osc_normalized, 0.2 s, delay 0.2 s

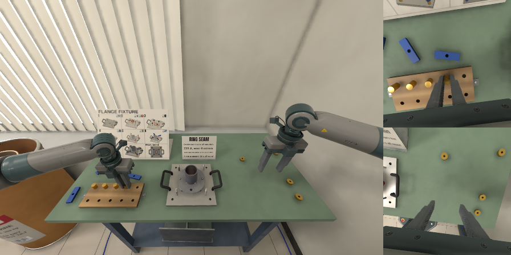R 488 -338 294, 0 0 -100, 0 -100 0, 70. L 476 312 183, 0 0 -100, 1 -100 0, 17. Base. Head 0 35. Camera 143 0 759, 81 0 -58, 0 -100 0

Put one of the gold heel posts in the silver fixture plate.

[0.000, 0.000, 0.000, 0.000, 0.000, 0.000, -0.09, -0.007, -0.025, 0.173, 0.000, 0.001, -0.056, 1.00, 0.000, 0.000, 0.000, 0.000, 0.000]
